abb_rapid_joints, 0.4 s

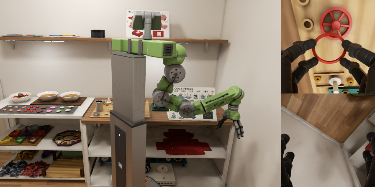R joints 37 -25 77 64 111 158 -16, 379 -422 926, 0 0 -100, 0 100 0, 126, tips 18 -74 147, 18 74 147, -18 74 147, -18 -74 147. L joints 62 24 36 51 123 143 111, 334 668 919, 0 1 -100, -66 -75 -1, 43, tips 18 30 146, 18 -28 147, -18 -26 146, -18 30 147. Torso joints 715. Base. Camera -741 -979 1522, 57 77 -30, 81 -59 1
T_ROB_R: MoveAbsJ [37.2,-25.0,77.4,64.0,111.4,157.8,-15.7], vmax, fine, tool0;
T_ROB_R: g_MoveTo 126.1;
T_ROB_R: Set_thumb [18.4,-73.8,146.7];
T_ROB_R: Set_index [18.4,73.7,146.7];
T_ROB_R: Set_middle [-18.4,73.7,146.7];
T_ROB_R: Set_ring [-18.4,-73.7,146.7];
T_ROB_L: MoveAbsJ [61.5,24.4,35.8,50.8,123.4,142.9,110.6], vmax, fine, tool0;
T_ROB_L: g_MoveTo 42.6;
T_ROB_L: Set_thumb [18.4,30.1,146.1];
T_ROB_L: Set_index [18.4,-28.5,146.5];
T_ROB_L: Set_middle [-18.4,-25.7,146.2];
T_ROB_L: Set_ring [-18.4,30.3,146.7];
Set_torso [715.3];
Set_base [0.0,0.0,0.0];

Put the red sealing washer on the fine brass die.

T_ROB_R: MoveAbsJ [37.2,-25.0,77.4,64.0,111.4,157.8,-15.8], vmax, fine, tool0;
T_ROB_L: MoveAbsJ [51.6,21.6,49.0,45.7,111.8,157.2,104.2], vmax, fine, tool0;
T_ROB_L: g_MoveTo 27.9;
T_ROB_L: Set_thumb [18.3,22.3,144.1];
T_ROB_L: Set_index [18.4,-15.0,142.8];
T_ROB_L: Set_middle [-18.4,-13.8,142.9];
T_ROB_L: Set_ring [-18.4,15.5,143.1];
Set_base [0.0,0.1,0.0];
